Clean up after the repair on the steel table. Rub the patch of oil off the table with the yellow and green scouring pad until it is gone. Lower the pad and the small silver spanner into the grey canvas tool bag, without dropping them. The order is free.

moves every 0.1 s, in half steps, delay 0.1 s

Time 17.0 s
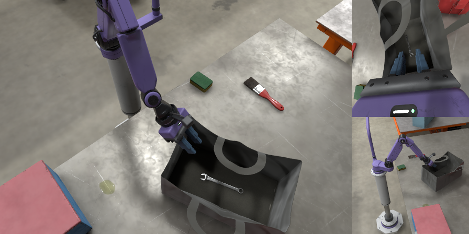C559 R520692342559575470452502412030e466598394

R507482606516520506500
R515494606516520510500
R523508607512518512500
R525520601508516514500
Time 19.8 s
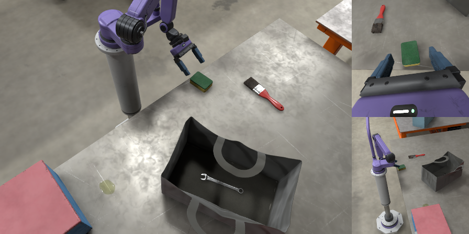C559 R528740458560560447435499424094e497638495

R500504502
hold
hold
R514516488
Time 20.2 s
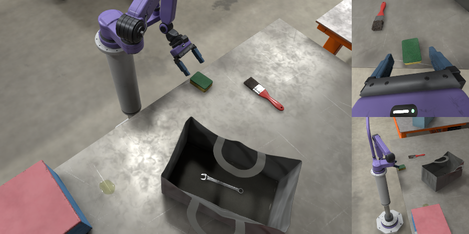C559 R528741459561560449436500424094e497639496

R529534477
R535544473
R535544475
R529538479
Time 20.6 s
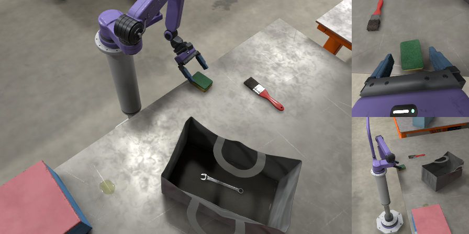C559 R534749454560560448435499424094e503646492

R520530485
R514526488
R512522492
R506514494
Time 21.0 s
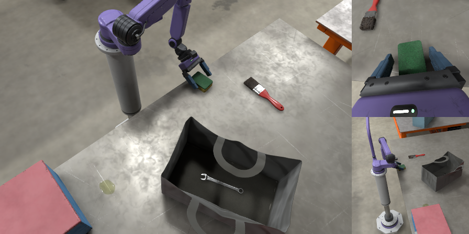C559 R538755451561561448435499424094e509653488

hold
hold
hold
R500500500500500500460
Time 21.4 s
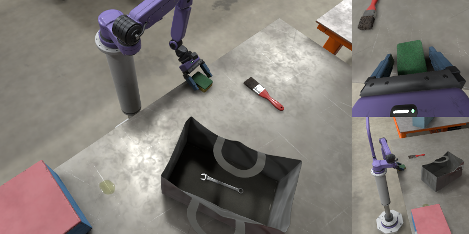C559 R539756451561561448436500424094e510655487

R500500500500500500460
R500500500500500500460
hold
R500500500500500500483
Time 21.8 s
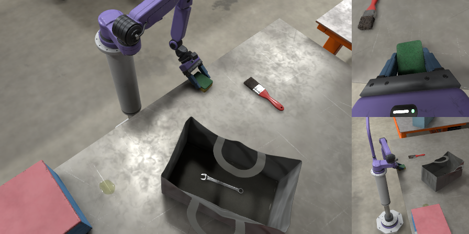C559 R539756451561560448436500424056e510655487

hold
hold
hold
R500484500
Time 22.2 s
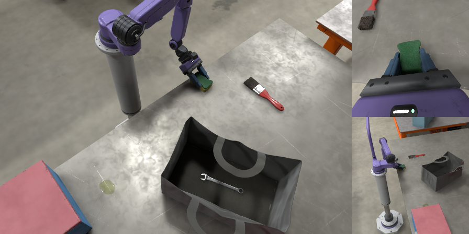C559 R539756451561560448436500424049e510655487

R500456500
R492436484500504500500
R479434457502512500500
R466446433502520498500
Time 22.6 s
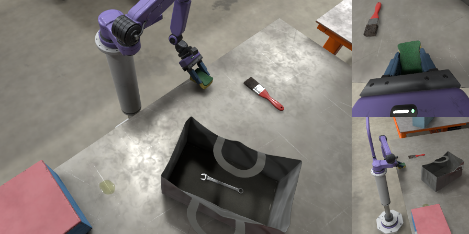C559 R537746448559561447434500425049e509646485

R454468413498528500500
R445486403496532502500
R439496400496532502500
R437500402496532502500
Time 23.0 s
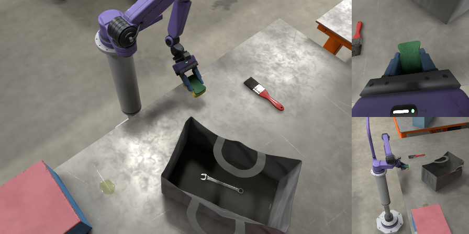C559 R526740429547561436420499441049e510639477

R436502404496532502500
R432506406498532502500
R430506408500530500500e512516422
R430506412500528500500e508516412
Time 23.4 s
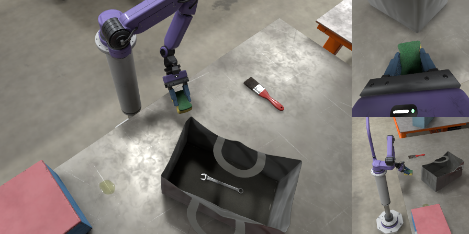C559 R511741408529560426408497462049e515643464

R428508414500528502500e509518404
R428508414500528500500e505518394
R428508414500526500500e495516382
R426510416500524500500
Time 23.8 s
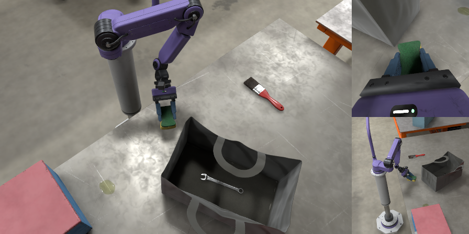C559 R495742389513560421402497482049e516646442

R426510418500522500500
R426508418502522498500
R426508420502520498500
R424508420500518498500e434508362
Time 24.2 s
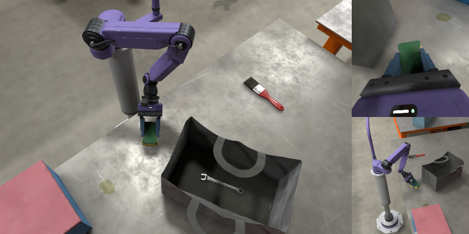C559 R478745370499561421400498499049e509649412

R424508422500516498500e430512362
R424508422500514498500e415510366
R424510422500514500500e399508375
R424510422498512500500e385504391
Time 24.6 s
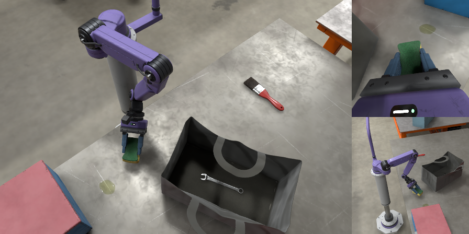C559 R461747353490561422401499512049e491650381

R426508424498508498500e376500409
R432508434498506498500e388498431
R447506449498504500500e415498458
R469502467e449498477
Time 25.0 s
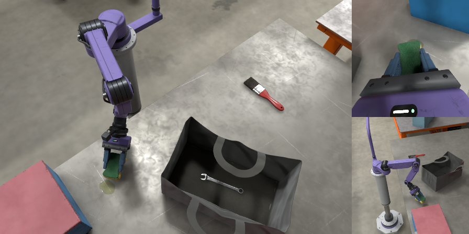C559 R446749337486561422402500518049e466651361

R486500488500502500500
hold
hold
R502500500
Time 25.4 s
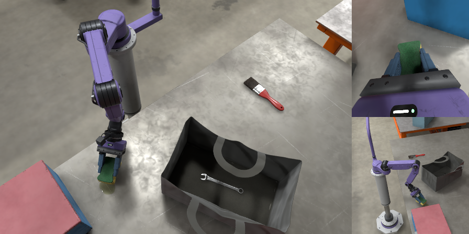C559 R443749335485561422402499519049e459650358

R500508494
R498520486
R496528482e486526486
R496530484
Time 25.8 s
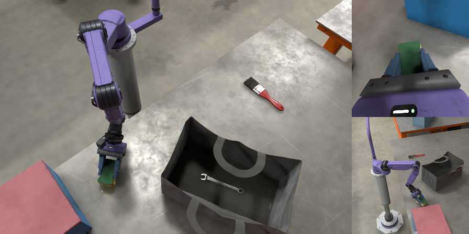C559 R442752333485561422402499519049e458652358

R498526486
R498522490
R504514484
R515508470
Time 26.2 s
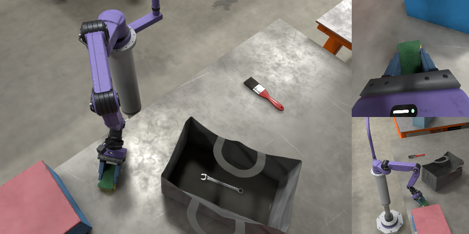C559 R442757330485560422402499519049e456657356

R513504450
R502504432
R486504432
R469504449
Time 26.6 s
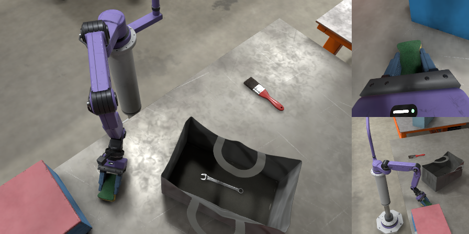C559 R443757318485560422402499519049e455656356

R465502479
R468502515
R479504547
R496504568
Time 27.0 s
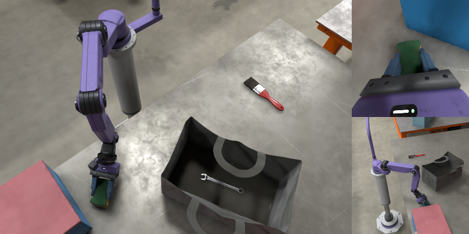C559 R437757316485560421402500519049e447655355

R514504568
R531504555
R535504525
R532504487
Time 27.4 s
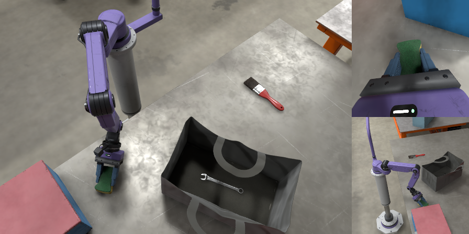C559 R441757328485560421402499519049e453658356

R521504457
R504504434
R486504434
R469502449
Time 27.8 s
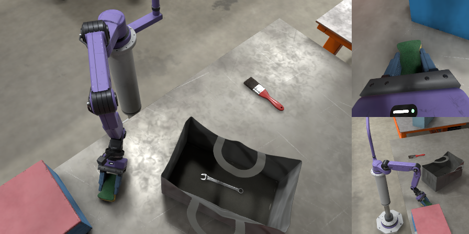C559 R443757318485560422402499519049e455656356

R465502479
R468502515
R481504548
R496504568
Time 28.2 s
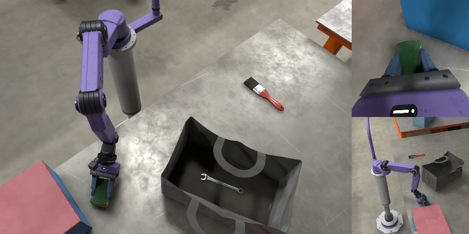C559 R437757317485560421402500519049e447655355

R514504568
R531504555
R533504547
R521502551
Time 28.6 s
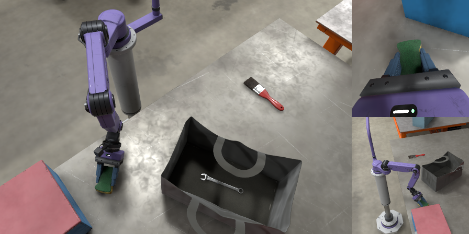C559 R441757329485560421402499519049e453658355

R514496562
R514484574e554510519
R512478568e555506521
R509480550
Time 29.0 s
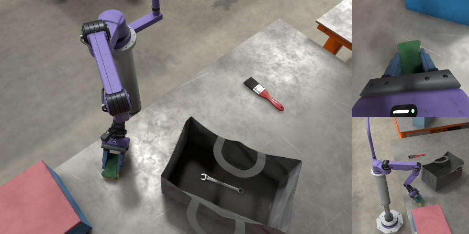C559 R444755343485561422402499518049e463660358

R505488528
R502496512
hold
R500500500
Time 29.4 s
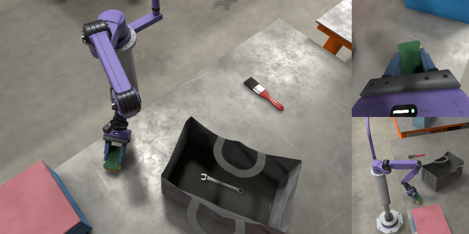C559 R445752348485560422402499519049e470661360

hold
R506486494502502504500
R518460484506504512500
R531436477510504518500
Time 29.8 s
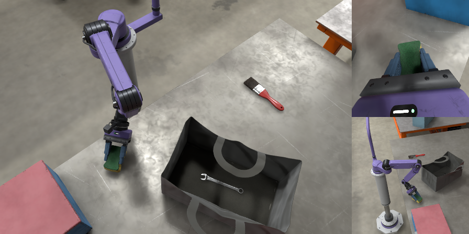C559 R446750347482561423402497520049e471659360

R537418473513502520500
R541410473516498516500
R543408475516492512500
R545406479518486508500
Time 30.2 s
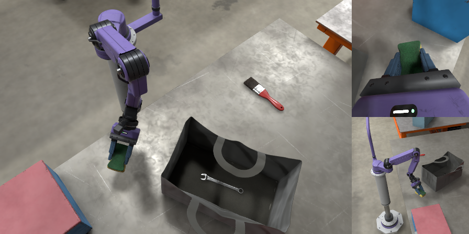C559 R455732342474566430403482518049e477632368

R546406483520480505500
R548408487518476500500
R550412491518472496500
R548422497518468494500
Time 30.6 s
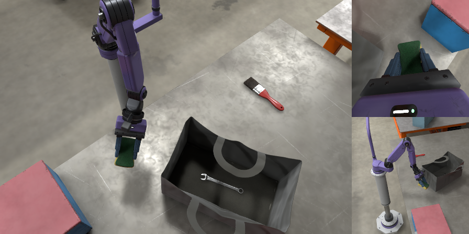C559 R465711338484576437402478499049e469605385

R544432501516466494500
R544442505512464492500
R542450509510464490500
R540458511508464490500
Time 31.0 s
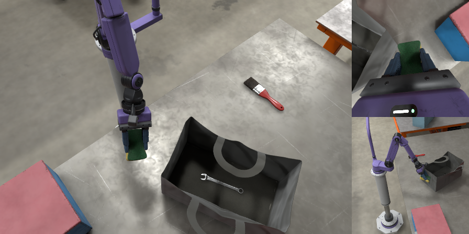C559 R475697339504583444405486472049e460593402

R542464513506464490500
R542470513504464490500
R540474513502464490500e476496511
R538480515500464490500e472498503
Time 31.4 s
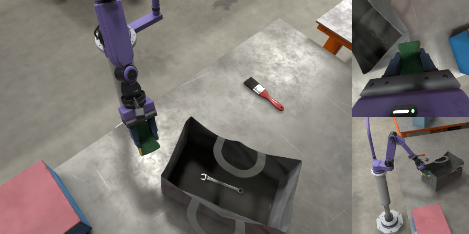C559 R484689342525584452416494446049e456590410

R540486515496464488500e470500495
R540490515496466486500
R540494513494466486500
R540498513492466486500
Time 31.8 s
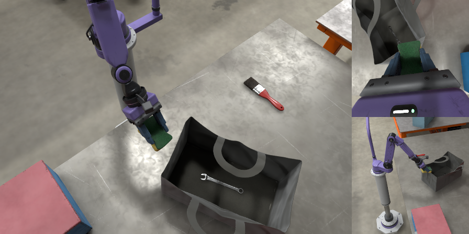C559 R493686345545580459433500426049e450590409

R538500513490466484500
R542504507490468484500
R554514501490470486500
R566524488494478494500
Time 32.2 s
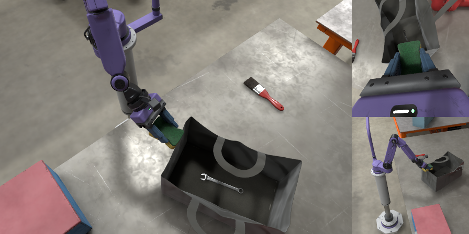C559 R503687347563571467453501412049e451592404

R577536468504492508500
R577550454510504518500
R567560450509510522500
R553570449509514522500
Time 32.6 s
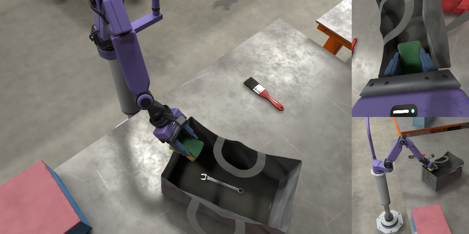C559 R519696339559576473457501410049e463598392

R543578451508514518500
R535584455506514514500
R531588459506512512500
R531586465506510510500
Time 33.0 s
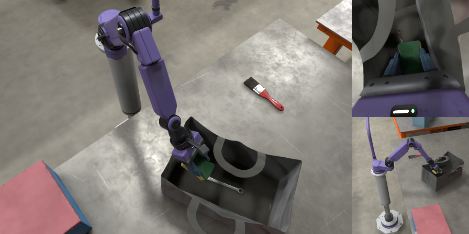C559 R529714329546585473449501414049e479611381

R533582471504508508500
R535580479502508506500
R536578485
R538576487498504500500
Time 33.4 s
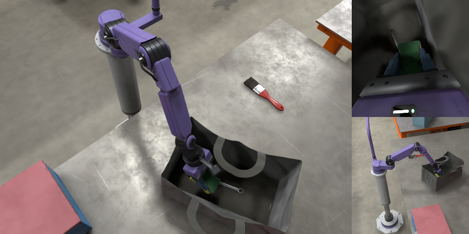C559 R536733324540588474445500417049e490627373

R540576489
R532568493
R520554495
R510544494
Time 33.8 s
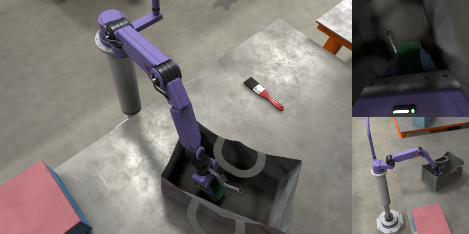C559 R544749322540588473444500417049e498643370

R502540496
R500530500
hold
hold
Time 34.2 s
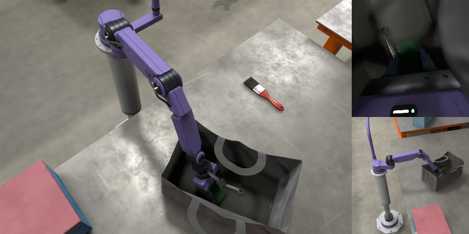C559 R545756322540587472443500418049e499651370

hold
hold
hold
hold
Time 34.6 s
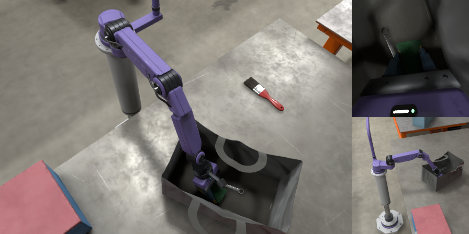C559 R545756322540587472443500418049e499652370

R500504500500500500525
hold
R498502500
hold
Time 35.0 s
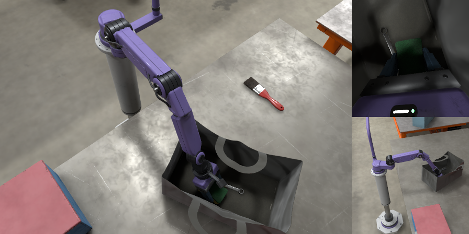C559 R545756322540587472443500418074e499652369

hold
hold
R498484500
R496456502
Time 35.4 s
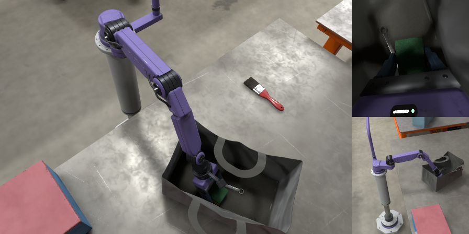C559 R545756322540587472443500418074e498652369

R486430504
R470416505
R456410507
R454410511500496500500
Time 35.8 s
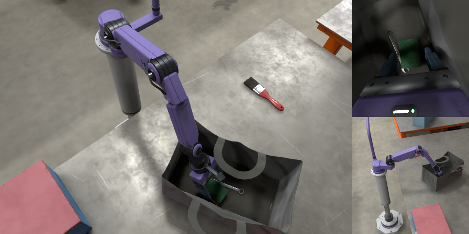C559 R540740322540587472443500418074e495638371

R456410517500494500500
R455410523498494496500
R461410529496492492500
R465410535496490490500
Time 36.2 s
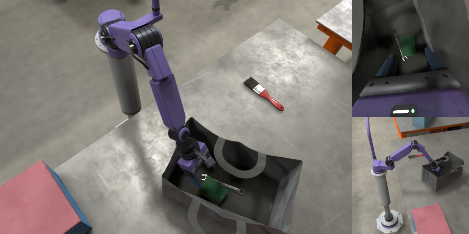C559 R530720327543586472447500415074e485619376

R467412541494490488520
R463414543492490486500
R455420543490492482500
R445426541491494480500
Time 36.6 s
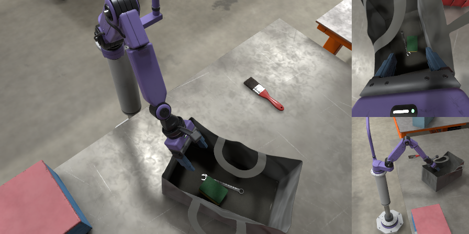C559 R522700335554579471453500412093e472604387

R437432540489496478500
R431440538489496478500
R435452532491498480500
R449464525492500484500
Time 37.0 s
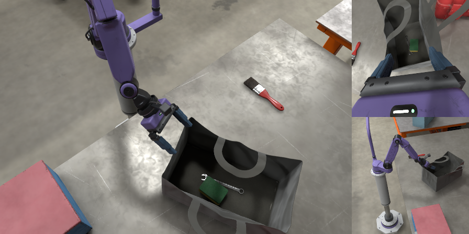C559 R508686344566567466455499411094e455594399

R470478515494500490500
R488492506
hold
hold
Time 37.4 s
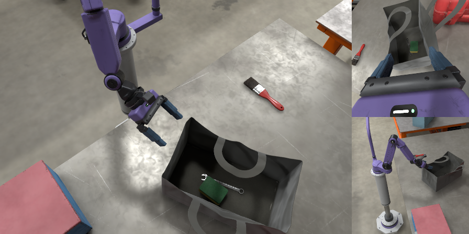C559 R502682347570561464455499411094e448591404

hold
hold
hold
hold
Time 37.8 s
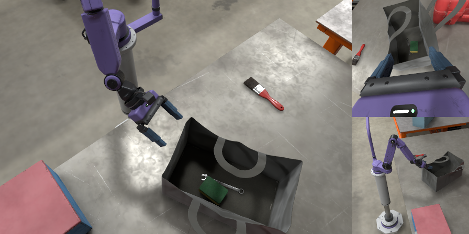C559 R502682347570561464455499411094e448592404

hold
hold
hold
hold
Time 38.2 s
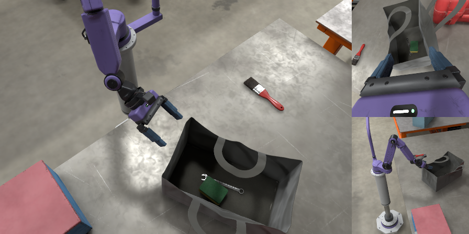C559 R502682347570561464455499411094e448592404

hold
hold
hold
hold
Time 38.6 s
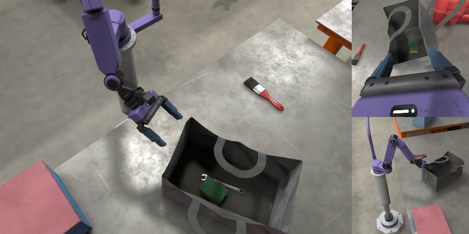C559 R502682347570561464455499411094e448592404

hold
hold
hold
hold
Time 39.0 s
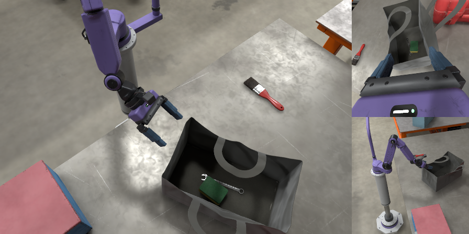C559 R502682347570561464455499411094e448592404

done
